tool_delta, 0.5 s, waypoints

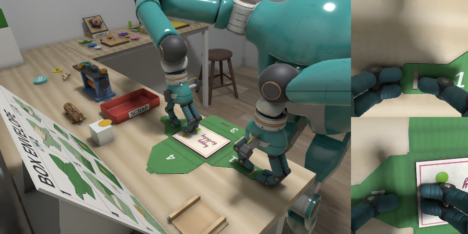R -7 431 631, 5 100 -8, 64 -10 -76, 25, tips 0 -22 129, 12 20 131, -12 20 131. L 157 436 431, -6 100 6, -64 -8 76, 18, tips 0 19 129, 12 -17 130, -12 -17 130. Base. Camera 436, -4 53 85, 100 7 0

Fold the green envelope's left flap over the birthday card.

R501499506501500500506t500500500i500506504m500505504 L501504492487500500501t500500499i500499500m500499501
